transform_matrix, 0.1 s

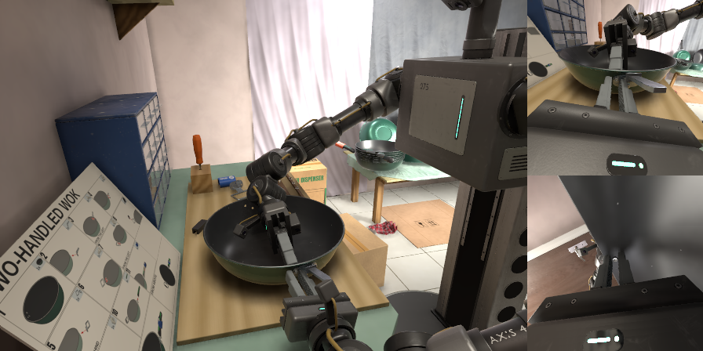R 574 224 87, -4 96 -28, -15 -29 -95, 12. L 571 253 75, 10 -100 1, -98 -9 -17, 14. Base. Camera 700 729 475, -15 -92 -36, -98 18 -5
right matrix: 0.988 -0.147 -0.045 0.574 0.001 -0.287 0.958 0.224 -0.154 -0.946 -0.284 0.087; gripper: 0.012
left matrix: -0.167 -0.981 0.095 0.571 -0.011 -0.095 -0.995 0.253 0.986 -0.167 0.006 0.075; gripper: 0.014
base: 0.000 0.000 0.000

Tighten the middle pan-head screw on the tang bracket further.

right matrix: 0.986 -0.162 -0.049 0.573 0.000 -0.287 0.958 0.223 -0.170 -0.944 -0.283 0.085
left matrix: -0.167 -0.981 0.095 0.571 -0.011 -0.095 -0.995 0.254 0.986 -0.167 0.005 0.076
